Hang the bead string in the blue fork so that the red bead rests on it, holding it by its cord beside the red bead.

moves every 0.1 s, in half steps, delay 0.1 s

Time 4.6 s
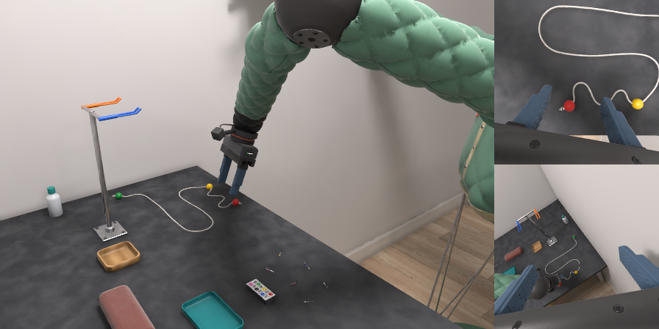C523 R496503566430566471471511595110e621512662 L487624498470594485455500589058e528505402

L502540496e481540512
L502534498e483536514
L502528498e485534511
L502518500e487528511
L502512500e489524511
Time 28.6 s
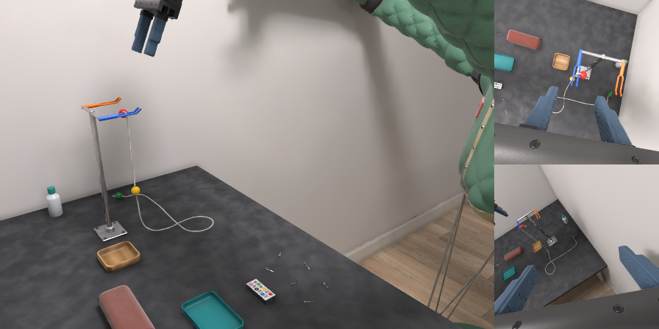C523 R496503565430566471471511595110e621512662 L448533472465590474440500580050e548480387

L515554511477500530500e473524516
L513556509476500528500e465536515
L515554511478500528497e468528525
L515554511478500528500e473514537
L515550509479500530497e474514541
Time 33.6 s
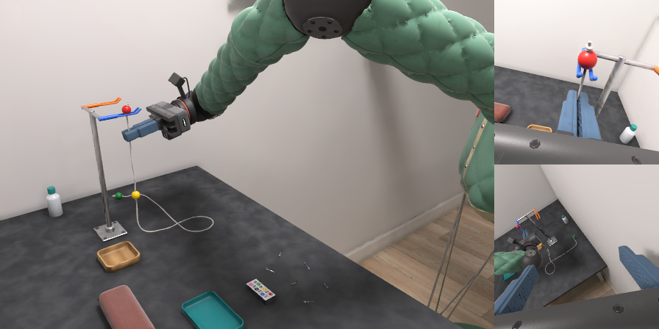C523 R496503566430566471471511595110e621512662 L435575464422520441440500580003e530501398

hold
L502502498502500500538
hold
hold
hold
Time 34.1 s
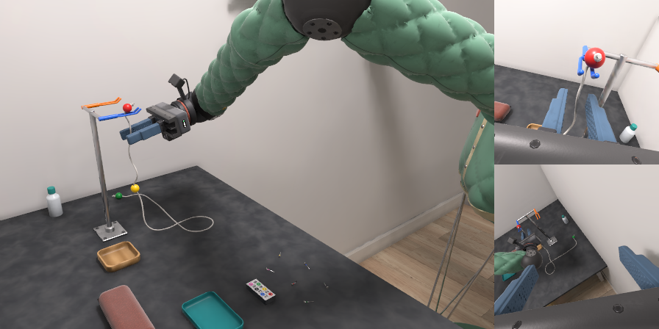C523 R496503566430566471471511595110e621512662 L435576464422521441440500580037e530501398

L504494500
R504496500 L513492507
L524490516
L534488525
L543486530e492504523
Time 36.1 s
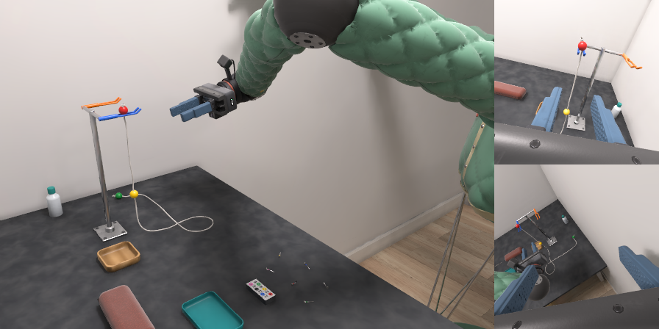C523 R496503566430566471471511595110e621512662 L461569483422521441440500580041e528504402

hold
hold
hold
hold
hold
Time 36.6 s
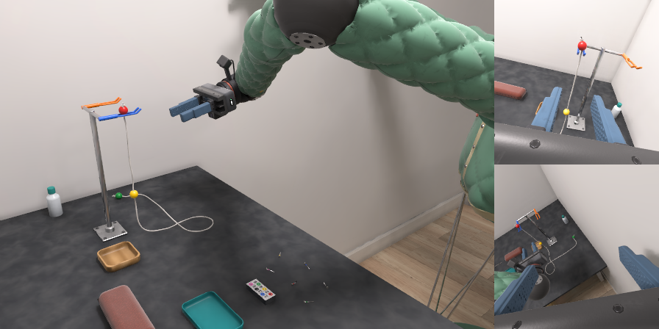C523 R496503566430566471471511595110e621511662 L460569483422521441440500580041e528504402

hold
hold
hold
hold
hold
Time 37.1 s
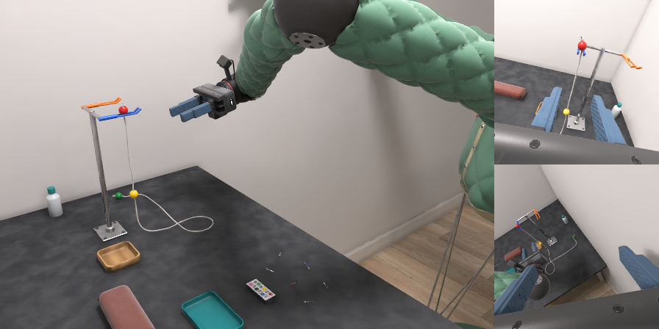C523 R496503566430566471471511595110e621512662 L460569483422521441440500580041e528504402

hold
hold
hold
hold
hold
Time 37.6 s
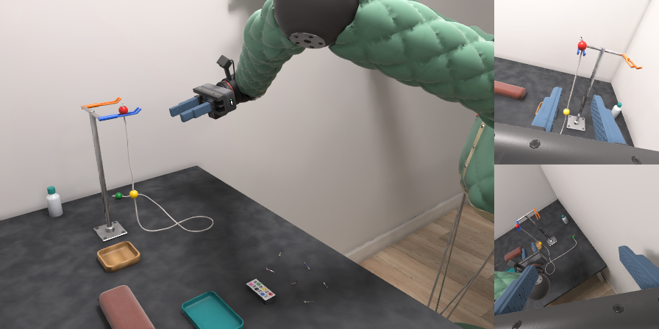C523 R496503566430566471471511595110e621512662 L460569483422521441440500580041e528504402

hold
hold
hold
hold
hold
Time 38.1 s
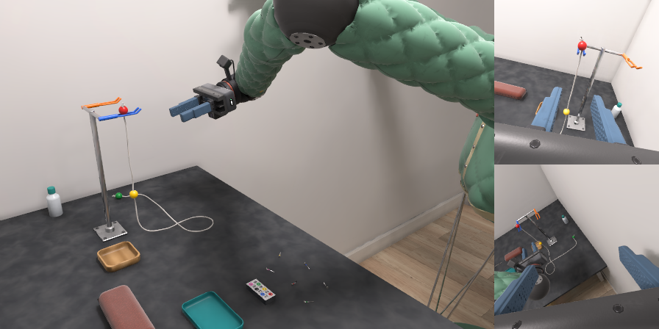C523 R496503566430566471471511595110e621512662 L460569483422521441440500580041e528504402

hold
hold
hold
hold
hold
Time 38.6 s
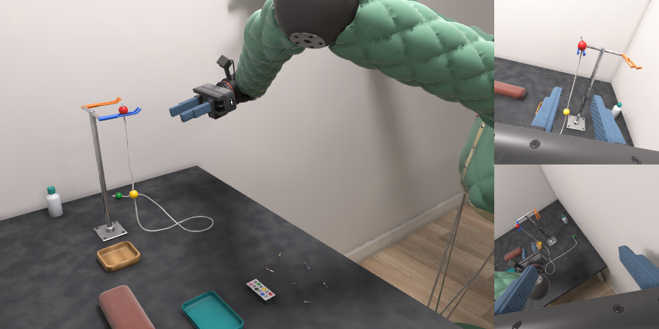C523 R496503566430566471471511595110e621512662 L460569483422521441440500580041e528504402

hold
hold
hold
hold
hold
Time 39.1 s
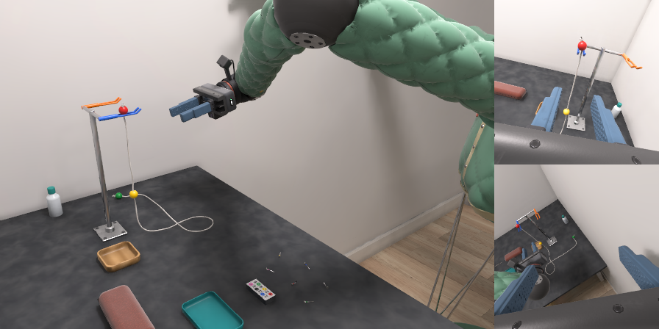C523 R496503566430566471471511595110e621511662 L460569483422521441440500580041e528504402

hold
hold
hold
hold
hold
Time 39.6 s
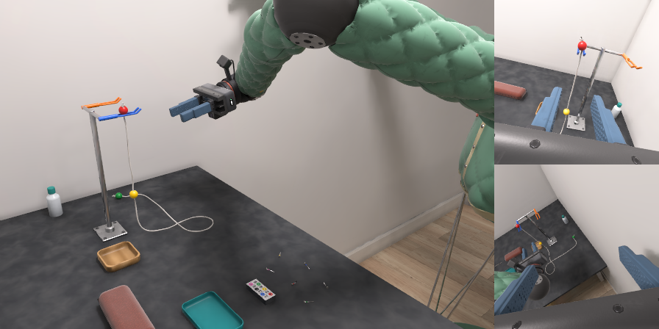C523 R496503566430566471471511595110e621512662 L460569483422521441440500580041e528504402

hold
hold
hold
hold
hold
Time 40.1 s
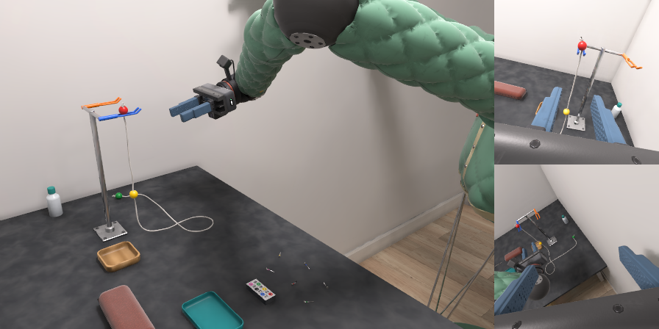C523 R496503566430566471471511595110e621512662 L460569483422521441440500580041e528504402

hold
hold
hold
hold
hold
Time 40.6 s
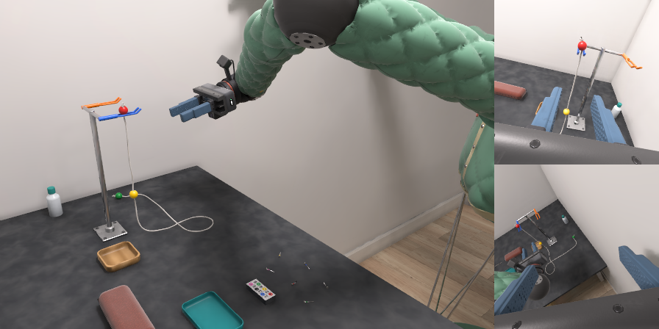C523 R496503566430566471471511595110e621512662 L460569483422521441440500580041e528504402

hold
hold
hold
hold
hold
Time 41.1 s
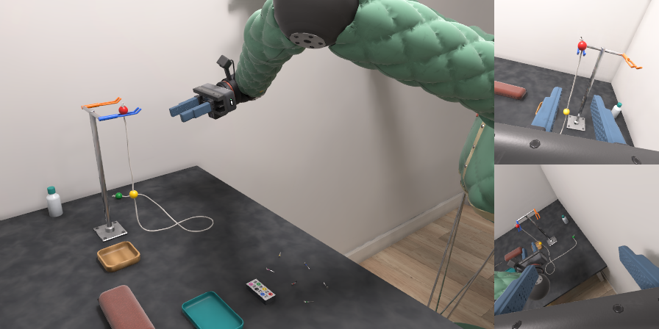C523 R496503566430566471471511595110e621512662 L460569483422521441440500580041e528504402

hold
hold
hold
hold
hold
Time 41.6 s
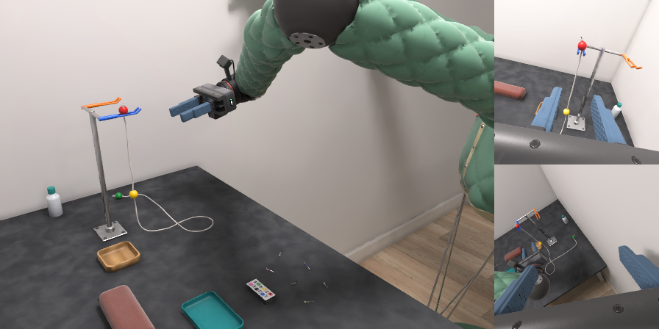C523 R496503566430566471471511595110e621512662 L460569483422521441440500580041e528504402

done
